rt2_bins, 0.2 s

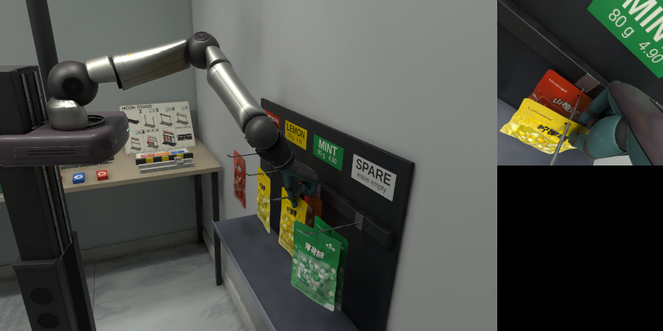R 631 -116 1092, 0 0 -100, 95 30 0, 0, tips 15 38 125, 17 52 126, 7 44 71, -9 40 62, -22 40 56. Camera 438 -947 1522, 7 93 -36, 100 -8 0

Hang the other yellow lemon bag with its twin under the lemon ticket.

0 111 123 130 128 128 126 255 128 128 128 128 128 128 128 128 127 128 128 128 128 128 128
